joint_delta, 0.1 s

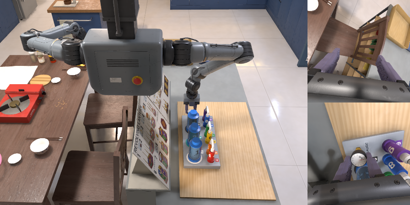R joints 67 69 -122 122 -45 -33 -49, 239 -328 116, 1 0 -100, 1 -100 0, 39. L joints 76 63 -86 96 -48 -12 -46, 609 327 329, 52 -22 -83, 19 -91 36, 94. Torso joints 606. Base. Camera -1070 -200 1304, 76 6 -65, 6 -100 -2

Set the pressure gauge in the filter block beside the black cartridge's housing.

R496495500495505500500492 B500500500
